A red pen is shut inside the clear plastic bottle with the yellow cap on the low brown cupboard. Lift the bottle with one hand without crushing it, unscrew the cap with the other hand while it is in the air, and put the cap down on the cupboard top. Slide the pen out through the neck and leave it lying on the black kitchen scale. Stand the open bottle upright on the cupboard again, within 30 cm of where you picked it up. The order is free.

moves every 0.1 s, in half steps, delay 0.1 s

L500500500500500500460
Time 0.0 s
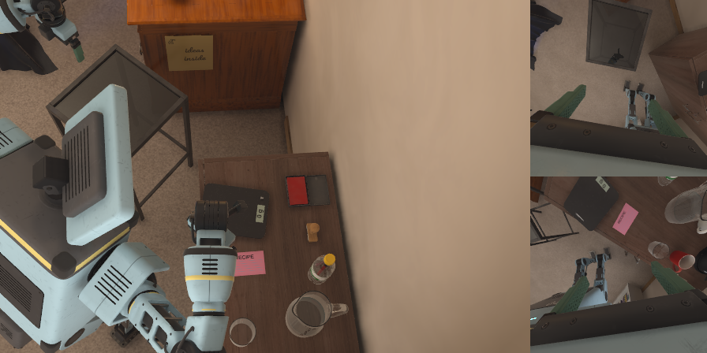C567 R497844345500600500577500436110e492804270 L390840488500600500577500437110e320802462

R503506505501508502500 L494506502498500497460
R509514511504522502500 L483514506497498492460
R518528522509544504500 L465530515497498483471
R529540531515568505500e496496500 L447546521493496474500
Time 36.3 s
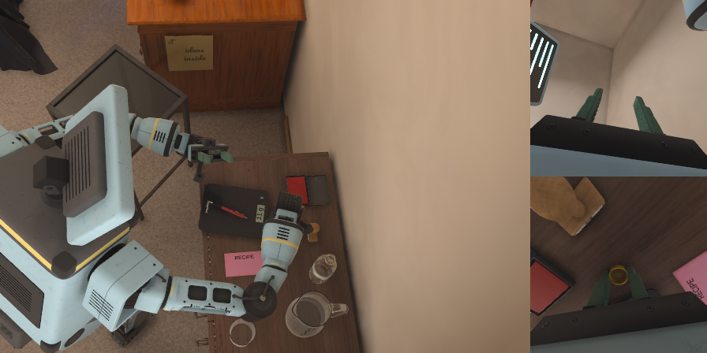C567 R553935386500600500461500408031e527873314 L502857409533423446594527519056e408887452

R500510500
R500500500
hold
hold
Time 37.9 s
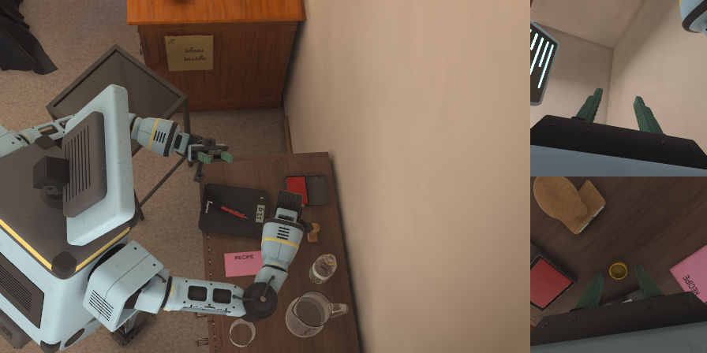C567 R552931387500600500461500408056e528872314 L502857409533423446594527519056e408887452

R463414550
R456430554500500500500
R474462533
R492490510
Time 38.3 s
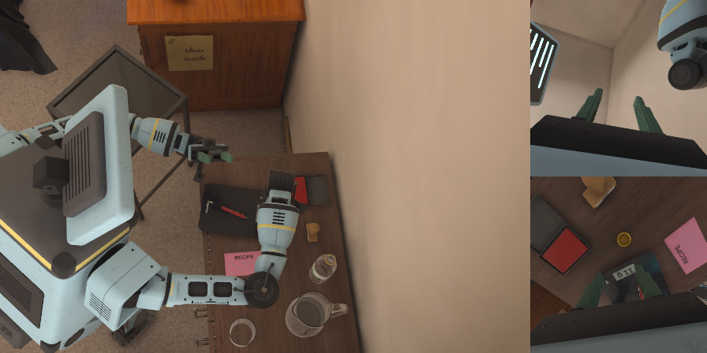C567 R544914397500600500461500408056e529868321 L502857409533423446594527519056e408887452

hold
hold
hold
hold
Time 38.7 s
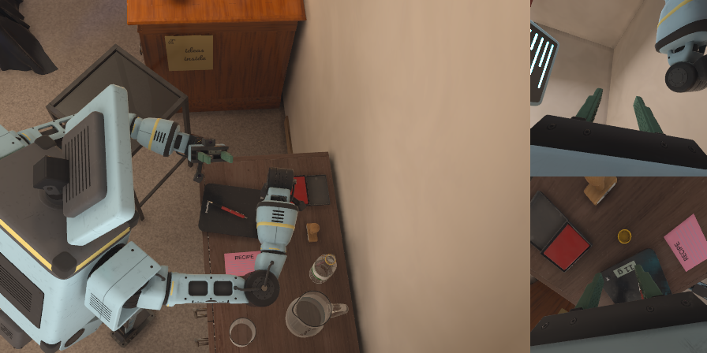C567 R544914397500600500461500408056e529868322 L502857409533423446594527519056e408887452

hold
hold
hold
hold
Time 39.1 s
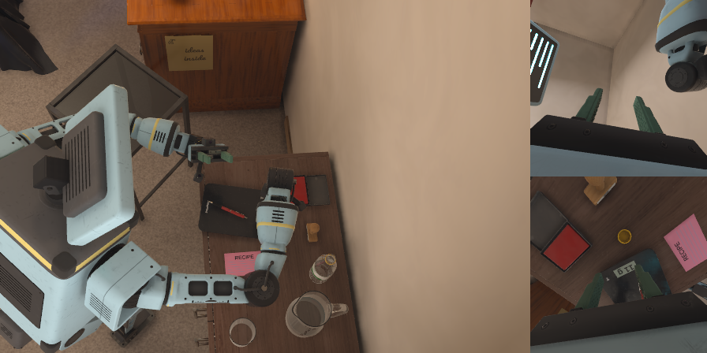C567 R544914397500600500461500408056e529868322 L502857409533423446594527519056e408887452

hold
hold
hold
hold
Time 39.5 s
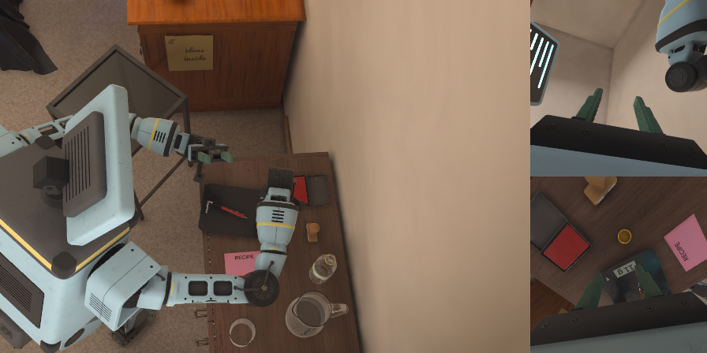C567 R544914397500600500461500408056e529868322 L502857409533423446594527519056e408887452

done
